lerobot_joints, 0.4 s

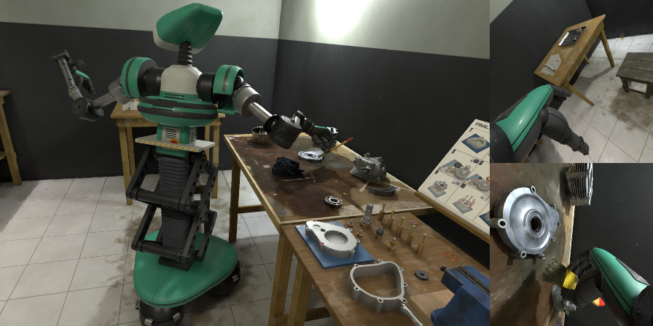R joints -48 51 47 124 7 -70 20, 309 -632 88, -25 -69 -67, 94 -35 1, 37, tips 15 20 124, 22 71 125, 4 72 125, -13 65 121, -28 67 109. L joints -9 52 82 90 69 -108 -40, 242 677 227, 0 0 -100, -100 0 0, 96, tips 15 12 123, 21 -106 124, 4 -106 125, -13 -107 122, -28 -104 102. Torso joints 200. Base. Camera -1135 -585 581, 89 22 -39, 27 -96 6
{"right_j1.pos": -48.1, "right_j2.pos": 50.8, "right_j3.pos": 46.8, "right_j4.pos": 124.3, "right_j5.pos": 7.3, "right_j6.pos": -69.9, "right_j7.pos": 19.9, "right_grip.pos": 38, "right_thumb_x.pos": 15.0, "right_thumb_y.pos": 19.8, "right_thumb_z.pos": 124.5, "right_index_x.pos": 21.8, "right_index_y.pos": 71.2, "right_index_z.pos": 125.4, "right_middle_x.pos": 4.1, "right_middle_y.pos": 72.0, "right_middle_z.pos": 125.4, "right_ring_x.pos": -12.9, "right_ring_y.pos": 65.3, "right_ring_z.pos": 121.4, "right_little_x.pos": -27.7, "right_little_y.pos": 67.5, "right_little_z.pos": 109.3, "left_j1.pos": -8.7, "left_j2.pos": 51.9, "left_j3.pos": 81.6, "left_j4.pos": 90.1, "left_j5.pos": 68.9, "left_j6.pos": -108.2, "left_j7.pos": -39.9, "left_grip.pos": 100, "left_thumb_x.pos": 15.0, "left_thumb_y.pos": 12.0, "left_thumb_z.pos": 123.1, "left_index_x.pos": 21.1, "left_index_y.pos": -105.7, "left_index_z.pos": 124.2, "left_middle_x.pos": 4.0, "left_middle_y.pos": -106.2, "left_middle_z.pos": 125.3, "left_ring_x.pos": -12.6, "left_ring_y.pos": -106.9, "left_ring_z.pos": 121.5, "left_little_x.pos": -28.1, "left_little_y.pos": -104.4, "left_little_z.pos": 102.2, "t1.pos": 199.8, "forward.pos": 0.0, "left.pos": 0.0, "turn_left.pos": 0.0}

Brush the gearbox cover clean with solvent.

{"right_j1.pos": -47.3, "right_j2.pos": 51.9, "right_j3.pos": 47.1, "right_j4.pos": 126.0, "right_j5.pos": 8.1, "right_j6.pos": -73.0, "right_j7.pos": 19.6, "right_grip.pos": 23, "right_thumb_x.pos": 17.7, "right_thumb_y.pos": 58.7, "right_thumb_z.pos": 110.5, "right_index_x.pos": 20.7, "right_index_y.pos": 49.1, "right_index_z.pos": 119.0, "right_middle_x.pos": 4.3, "right_middle_y.pos": 58.8, "right_middle_z.pos": 121.2, "right_ring_x.pos": -12.3, "right_ring_y.pos": 60.6, "right_ring_z.pos": 120.0, "right_little_x.pos": -27.6, "right_little_y.pos": 67.4, "right_little_z.pos": 109.3, "left_j1.pos": -8.7, "left_j2.pos": 51.9, "left_j3.pos": 81.5, "left_j4.pos": 89.9, "left_j5.pos": 68.8, "left_j6.pos": -108.1, "left_j7.pos": -39.9, "left_grip.pos": 100, "left_thumb_x.pos": 15.0, "left_thumb_y.pos": 11.9, "left_thumb_z.pos": 123.1, "left_index_x.pos": 21.1, "left_index_y.pos": -105.6, "left_index_z.pos": 124.3, "left_middle_x.pos": 4.0, "left_middle_y.pos": -106.2, "left_middle_z.pos": 125.3, "left_ring_x.pos": -12.6, "left_ring_y.pos": -106.9, "left_ring_z.pos": 121.5, "left_little_x.pos": -28.1, "left_little_y.pos": -104.4, "left_little_z.pos": 102.2, "t1.pos": 199.8, "forward.pos": 0.2, "left.pos": 0.0, "turn_left.pos": 0.0}
